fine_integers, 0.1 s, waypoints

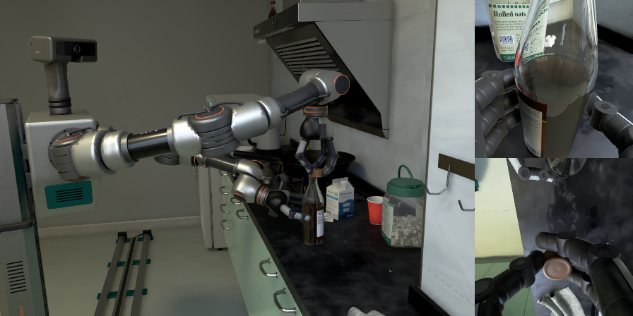R 685 -418 265, 0 0 -100, 97 -25 0, 20, tips 0 -17 143, 23 -7 140, 0 20 147, -23 17 147. L 732 -319 94, 64 -72 -26, -75 -66 0, 59, tips 0 38 145, 23 -37 146, 0 -39 146, -23 -38 146. Base. Camera 31 -1404 546, 38 90 -20, 92 -39 -3
68459,-41834,26455,24758,19273,24,1990,0,-1715,14323,2303,-728,13958,0,2044,14656,-2303,1731,14691,73185,-31880,9361,19668,-8909,15120,5893,0,3772,14461,2303,-3746,14648,0,-3892,14638,-2303,-3763,14620,0,0,0

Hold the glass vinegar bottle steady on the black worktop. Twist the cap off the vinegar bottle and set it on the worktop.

66008,-45594,23008,24833,19312,-11,590,0,700,13108,2303,-754,13941,0,36,13859,-2303,-282,13796,73077,-32006,9404,19660,-8867,14968,4488,0,498,13373,2303,-1825,14283,0,-2060,14362,-2303,-1834,14265,4,12,2
